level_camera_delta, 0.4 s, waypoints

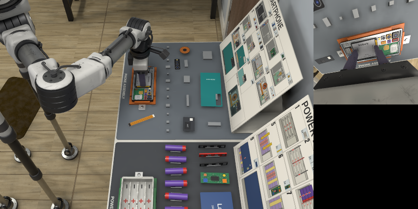R -84 909 834, 0 100 0, -2 0 -100, 49. Base. Camera 936, -3 79 61, 100 4 0

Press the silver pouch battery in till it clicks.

R500510500 B500500500
